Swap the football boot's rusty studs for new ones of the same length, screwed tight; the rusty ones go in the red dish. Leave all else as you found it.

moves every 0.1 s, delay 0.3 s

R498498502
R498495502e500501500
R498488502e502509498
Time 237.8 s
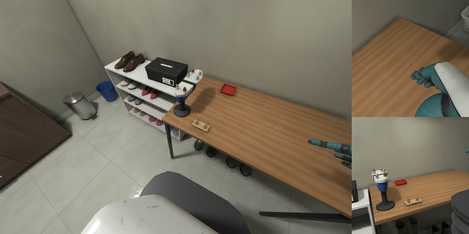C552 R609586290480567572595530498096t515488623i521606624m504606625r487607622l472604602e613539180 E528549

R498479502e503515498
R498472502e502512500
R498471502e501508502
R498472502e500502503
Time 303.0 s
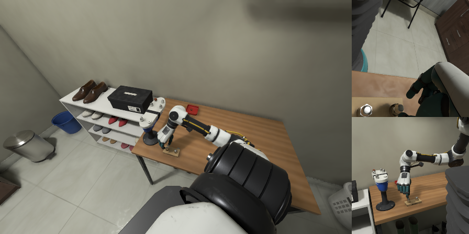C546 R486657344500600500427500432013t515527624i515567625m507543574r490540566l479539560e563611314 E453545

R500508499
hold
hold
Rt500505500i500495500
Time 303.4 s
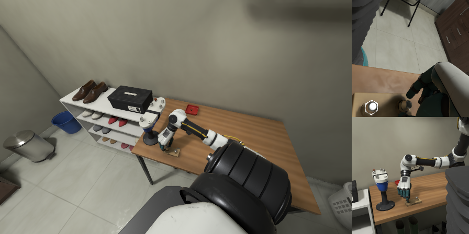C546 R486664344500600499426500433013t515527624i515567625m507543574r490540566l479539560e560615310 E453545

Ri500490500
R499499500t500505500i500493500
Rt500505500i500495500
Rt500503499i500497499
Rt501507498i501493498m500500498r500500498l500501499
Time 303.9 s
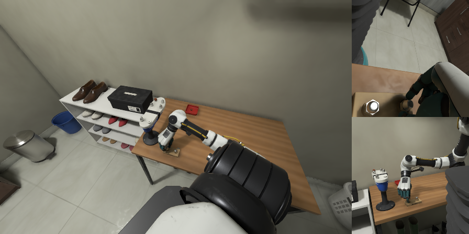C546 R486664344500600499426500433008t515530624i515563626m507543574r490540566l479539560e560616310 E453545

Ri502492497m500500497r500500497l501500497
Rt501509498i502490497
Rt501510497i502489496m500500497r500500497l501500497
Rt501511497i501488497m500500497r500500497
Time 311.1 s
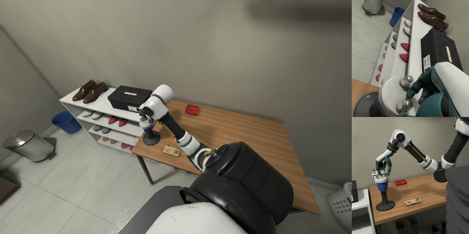C546 R462620362501600501413500550013t515527624i515567626m506543574r490541565l478539558e526625310 E453545

R499498500499457501500t500505500l501500501
R499497500499474501500i500495500
R500498499499492501500t500504500i500496500
R500498498500504500500t500502499i500496499
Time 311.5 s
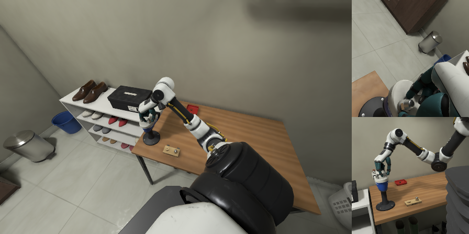C546 R461620361501600501402501482011t515528624i515565626m506543574r490540566l478539559e537613324 E453545

R500499498500525500500t500508497i501492497m500500498r500500498l500500498
R500499499500545500500t501513496i502487495m500500497r500500497
R500498499500554500500t502514495i502487495m500500497l501500497
R500497498500552501500m500500497r500500497l501501497
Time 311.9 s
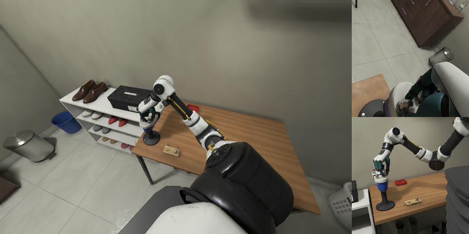C546 R462620362500600500403500475006t515531624i515561625m506543574r490540566l479539560e536611326 E453545

R499498499501549500500t503514496i502487496m500500497r500500497
R499498499501546500500m500500497l500500498
R499497499500544499500m500500497r500500497l500500498
R499498499500545499500
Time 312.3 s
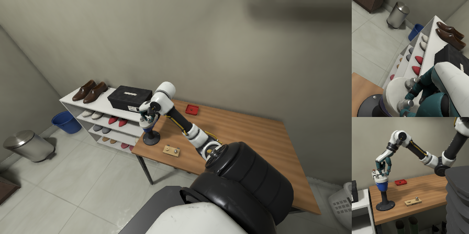C546 R462620362499600499410500543004t514533623i516559625m506544570r490540562l479539556e536619317 E453545

R499498498500546499500m500500497r500501497l500501498
R499498498500547499500
R499498498500552499500
R499498498500554498500t503511497i502491497m500500498l500500499
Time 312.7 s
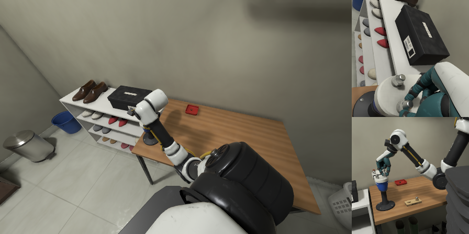C546 R462620362499600500451500587004t514532624i516558625m507544567r491540559l479540554e512629300 E453545

R498498498500546498500t501504499i501497499m500501500
R498498498500529499500t500499500i500501500m500500501r500500501l500500501
R498498499500494499500t500496500i499503500l500500501
R499498499500462499500t501495500i499504500
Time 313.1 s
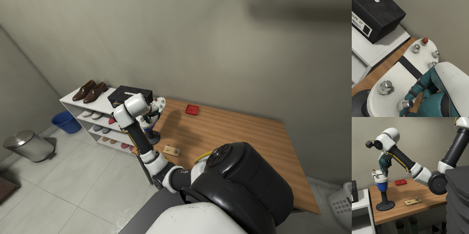C546 R463620362499600500526500597005t514532624i516559625m507544564r491541557l479540552e488625288 E453545

R500498499500448499500
R501498498500447500500t501499500i500504500m500500502r500500502l500500502
R500498499500450500500t501500500i500503500m500501504
R499498499500452500500m500500504
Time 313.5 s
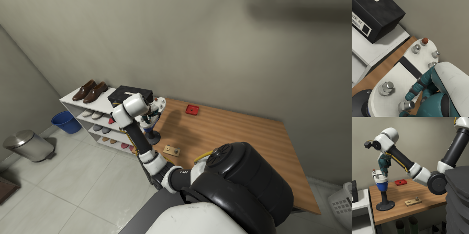C546 R462620362500600500503500600010t514528624i515563625m507544566r491541559l478540553e490626289 E453545

R498498498500454500500m500501504r499500502l500500502
R499499497500455500500m500500502
R499499497499455501500m500500502r500500502
R500499497499454501500m499500502r500500502l500500502
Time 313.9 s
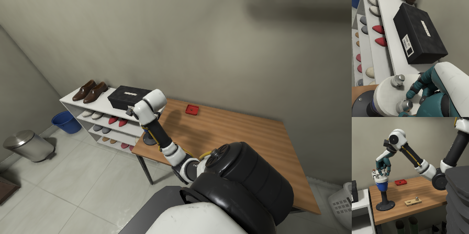C546 R462620362501600501440500580013t515527624i515567625m507544569r491541560l478540555e510629300 E453545

R500498498499449500500r500500502
R499498499499447500500t500504500i500495500m500500503r500499503l501499503
R498497500499456501500r500499503
R499498499499470501500i500495500
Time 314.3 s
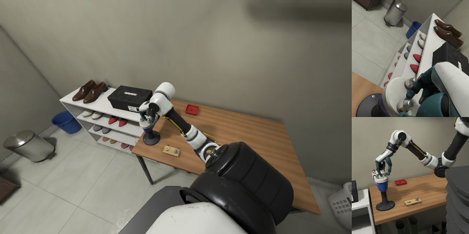C546 R462621362501600501405501530013t515527624i515567625m506544572r490541563l478540557e534620316 E453545

R500498499499486501500t500503501i500497500
R500498499500502501500t500501500i500497499
R500498499500526500500t501507498i501492497m500500498r500501498l500500498
R500499499500546500500t501512495i502487495m500500497r500500497
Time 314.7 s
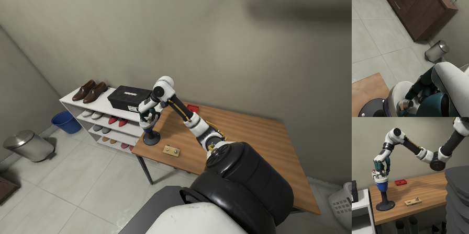C546 R462620361500600500403501477008t515530624i516562626m507544575r490540566l479539560e537612325 E453545

R500498498500552500500t502514495i503486495l501500497
R499498498500551501500m500500497r500500497
R499498499501548500500m500500497r500500497l501501497
R499497499501545500500m500500497r500500497
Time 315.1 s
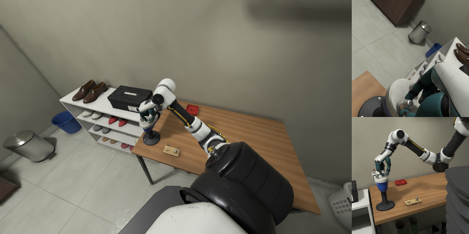C546 R462621362500600500403500525005t515532623i516560625m507544572r490540564l479539558e538617319 E453545

R499497498500545499500m500500497r500500497l500500498
R499498498500545499500t503514496i501487496m500500497r500500497l500500498
R499498498500546499500
R499498498500547499500t504514496m500500497r500501498l500501498
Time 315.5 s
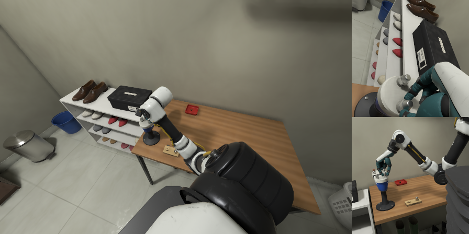C546 R462620362499600500431499573005t514532623i517559625m507544569r490540561l479540555e522626307 E453545

R498498498500552499500
R498498498500555499500t503511497i501490496
R498498498500543499500t500504499i500497499m500500501r500499500
R498498498500522499500t500499500i500501500r500499501l500499501
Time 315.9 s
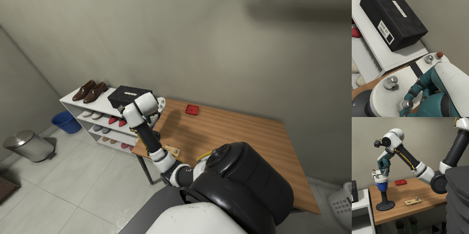C546 R462621362499600500498500600005t514532624i516559625m507544565r490541558l479541552e494627290 E453545

R498498499500489499500t500497500i500503500
R499498499499460499500t501496500i500503500m500500501
R500498499500447499500
R500498499501447500500t501499500i500504500m500500502r500500502l500500502
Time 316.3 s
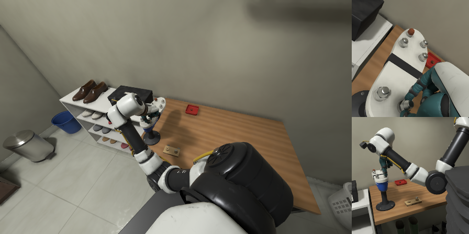C546 R462621362499600500529500596007t513530624i516561625m507544566r490540558l478540553e488624288 E453545

R500498498500450500500t501499500m500499504l500500503
R499498498500453500500i499503500r500501504l500500503
R499498498500454500500m500499503r500501504l500500502
R499498498500455501500m499500502l500500502
